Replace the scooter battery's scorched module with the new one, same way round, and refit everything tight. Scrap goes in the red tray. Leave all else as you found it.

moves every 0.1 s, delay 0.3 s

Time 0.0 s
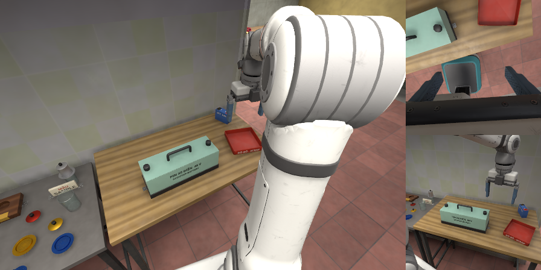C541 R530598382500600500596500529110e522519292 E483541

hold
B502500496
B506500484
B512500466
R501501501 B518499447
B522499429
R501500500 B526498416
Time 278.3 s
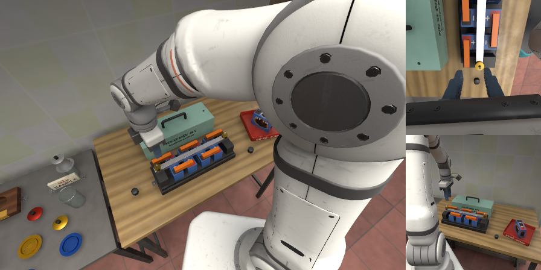C552 R458623329500600500568500427036e517516276 E508553

R505497526500448500500
R505498526500448499500
R504498526500448499500
R504497525500448500500
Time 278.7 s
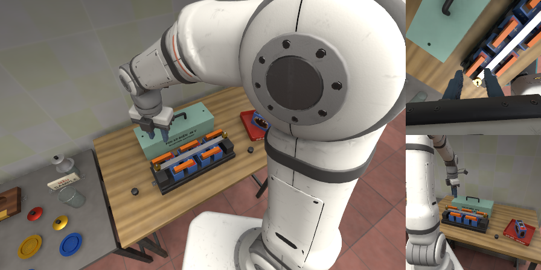C552 R460622339500600500598500482036e516517280 E508553

R505498525500448500500
R505498525501448500500
R505498525501448500500
R505497526500448499500
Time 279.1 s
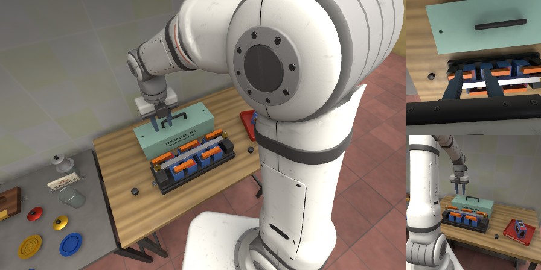C552 R462621350500600500583500556036e514519286 E508553

R505499526500449499500
R504500525500450500500
R504503524501454500500
R504506523501461500500
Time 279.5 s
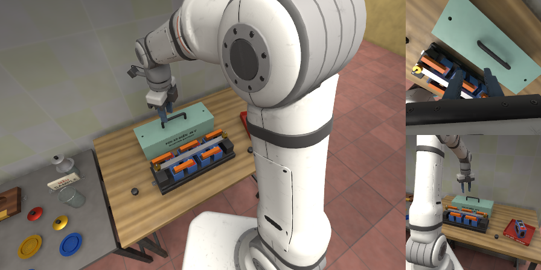C552 R464620361500600500520500598036e512522292 E508553

R503509517500473500500
R502511510500483500500
R501507504501492500500
hold
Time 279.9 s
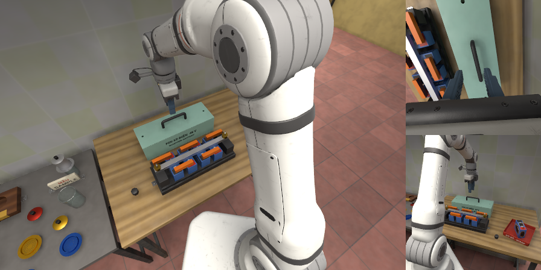C552 R465622371500600500459500591036e511525299 E508553

R500500499500500500500
hold
hold
R500504500
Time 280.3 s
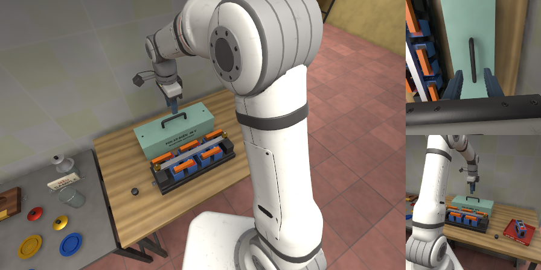C552 R466624373500600500449500586036e510526301 E508553

R500509500500500499500
R500518500
R500524500
R500525500
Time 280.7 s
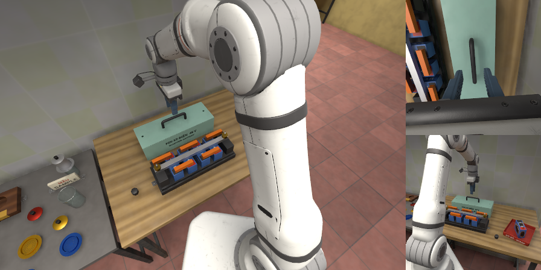C552 R466626373500600500449500586036e510527302 E508553

R500522500
R500516500
R500511500500501500500
R500505500
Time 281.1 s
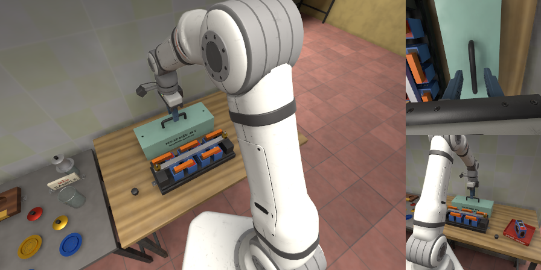C552 R466635373501600500449501586036e508529305 E508553

hold
hold
R500499500500500500464
hold
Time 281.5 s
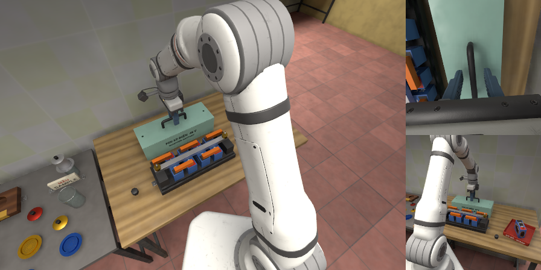C552 R466639373501600500450500587036e506530307 E508553

hold
hold
hold
hold
hold
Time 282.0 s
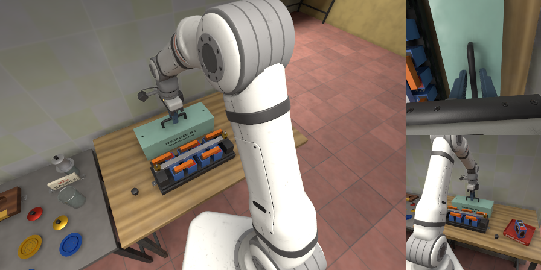C552 R466639373501600500450501587017e506530307 E508553

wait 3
R500494499
R501486499
R501471499
R501459498
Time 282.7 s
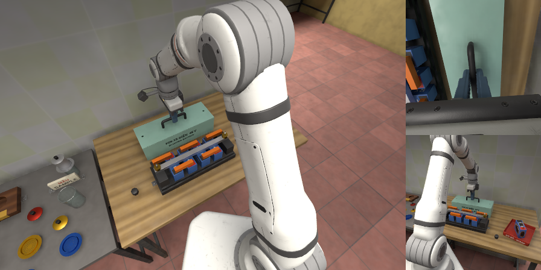C552 R466639373501600500450501587010e506530307 E508553

R502450495
R505448492
R508449486
R512453479
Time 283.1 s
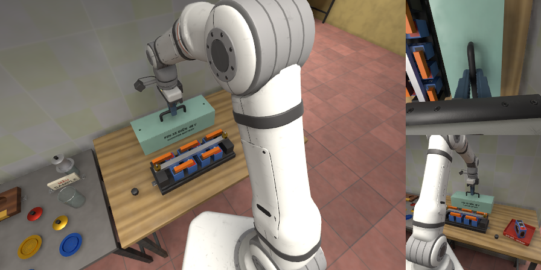C552 R466626372501600500450501587010e509527303 E508553

R517463469
R522474462
R525485457
R525494456
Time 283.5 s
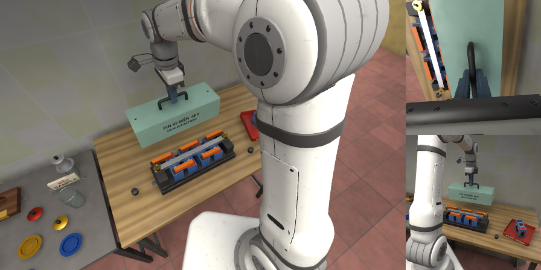C552 R470606365500600500450500587010e516521292 E508553

R523503458
R520508464
R514511477
R506510490
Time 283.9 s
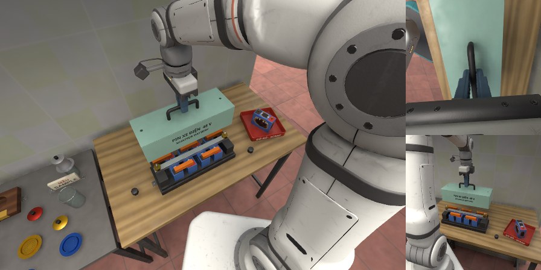C552 R482602345500600500450500587010e529514270 E508553

R502506497
hold
R500499500
hold
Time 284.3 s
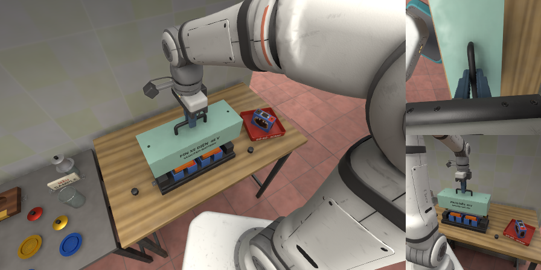C552 R486606338501600500450500587010e532513265 E508553

R500500500
R500505499
R500511500
R500519501
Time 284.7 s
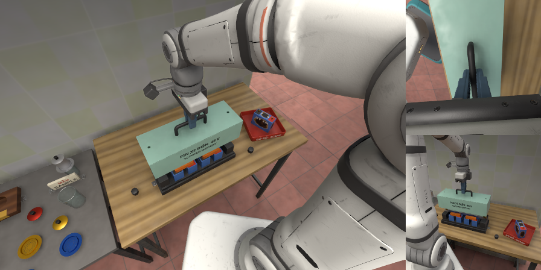C552 R486606338501600500450501587010e532513266 E508553

R500525500500500501500
R500528500
R500527500
R500524500
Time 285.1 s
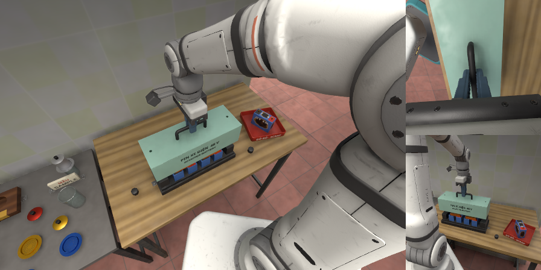C552 R486613338500600500450500587010e531514268 E508553

R500520499
R500515499
R500511500
R500505500
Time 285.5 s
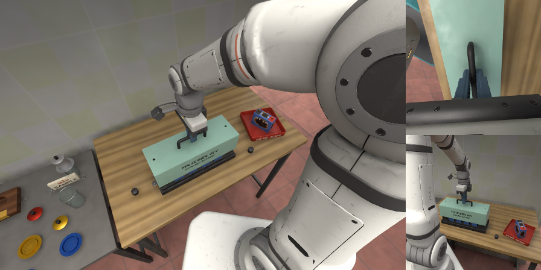C552 R485625338500600500450500587010e527514273 E508553

hold
hold
hold
hold
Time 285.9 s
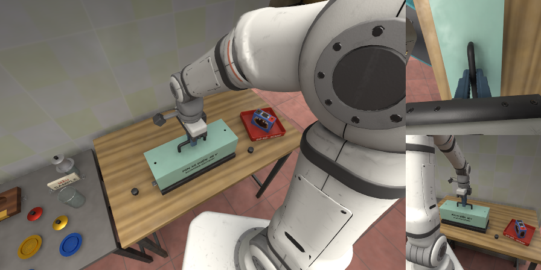C552 R485629338500600500450500587010e526515276 E508553

R500499500
R500501500
R500503500
R500504500
R501503500
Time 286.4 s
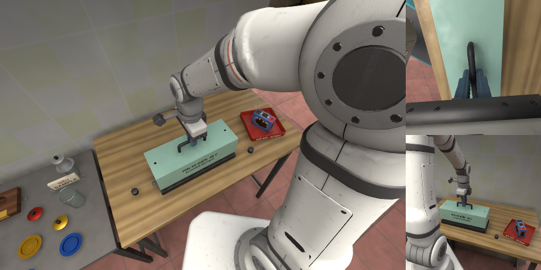C552 R485629338500600500450500587010e526515276 E508553

R501503500500499500500
R500504500
R499505499
R500504500
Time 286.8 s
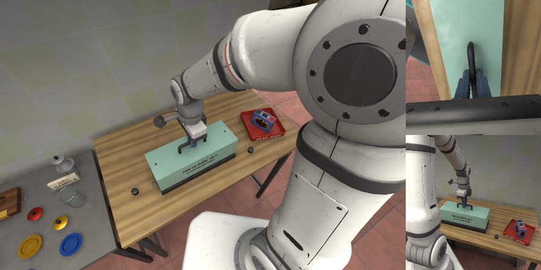C552 R486631338500600500450500587010e525515277 E508553

R500503500
R500503500
R500499500
hold
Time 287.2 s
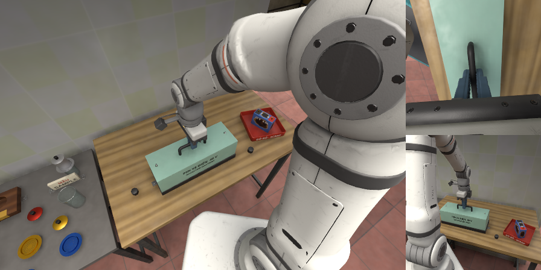C552 R485633338500600500450500586010e524516278 E508553

hold
hold
hold
hold
R500500500500500499524
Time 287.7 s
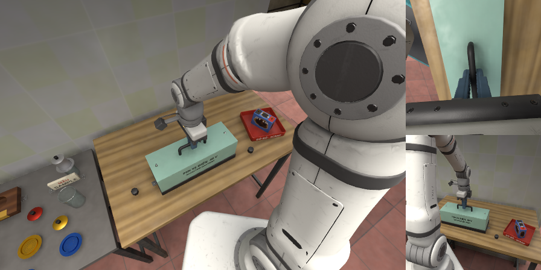C552 R486633338500600500450500586010e524516278 E508553

R500499500
R500494500
R500488500
R501479500501500500500
R500473500501500500504
R499471499500499500500
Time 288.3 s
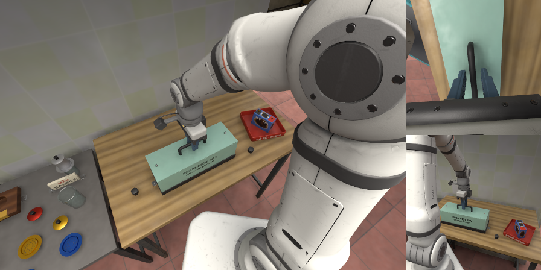C552 R485632338500600500450500586034e525515277 E508553

R496473497500498500500
R487481492500494500500
R476490486500490500500
R466502482499485500500
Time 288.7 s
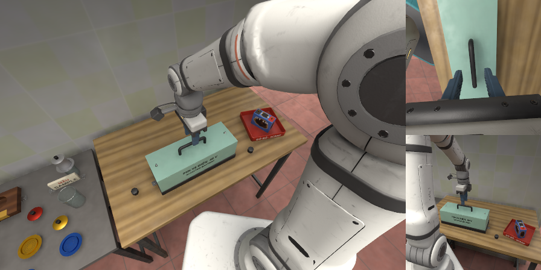C552 R485621338500600500449500586038e529514270 E508553

R460511478499482500500
R457517476500480500500
R457518475500479500500
R458519475500479500500
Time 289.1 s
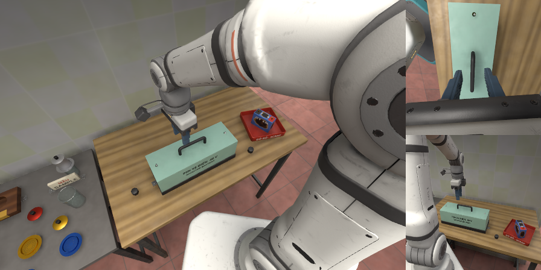C552 R476617333500600500437500578038e527514270 E508553

R458521476500479501500
R459525477500479501500
R461528479499479501500
R465533481499479500500
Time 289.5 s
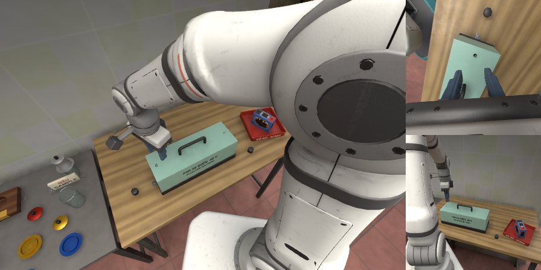C552 R458625322501600501417500556038e518516273 E508553

R470538483500479500500
R478540488500480501500
R487538492500483501500
R494529496500488501500
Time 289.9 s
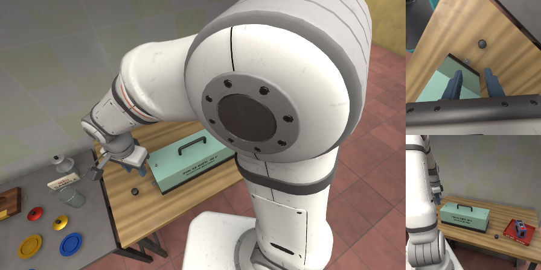C552 R442636313501600500404501527038e504520277 E508553

R498518499500492501500
R499508500500496500500
R500502500
hold
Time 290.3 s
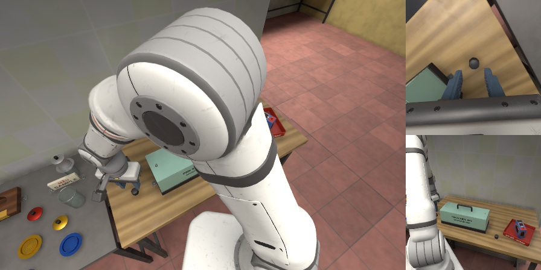C552 R435653309500600501400500501038e491526281 E508553

hold
hold
hold
R500505500
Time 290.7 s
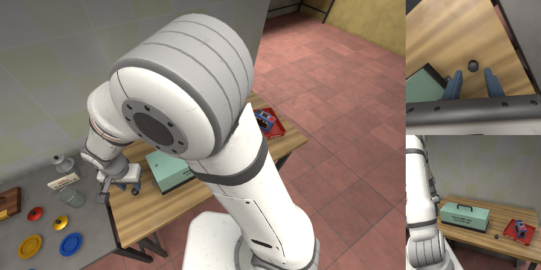C552 R435654309500600501400500499038e491527281 E508553

R500511500499500501500
R499517500
R500520500
R500518500
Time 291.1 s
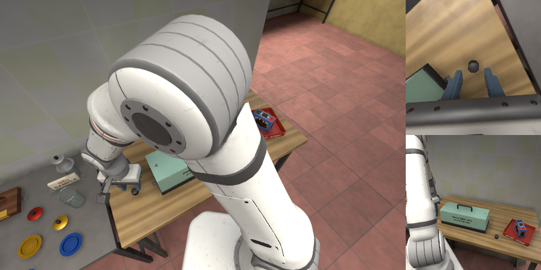C552 R435655309500600500400500499038e490527282 E508553

R500512500
R500505500
hold
hold
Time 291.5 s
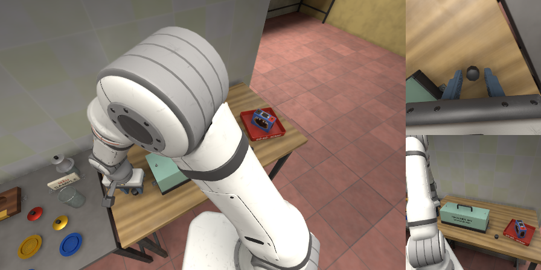C552 R435663309500600500400500499038e486530284 E508553

R501500500500500500462
hold
R500500500
hold
hold
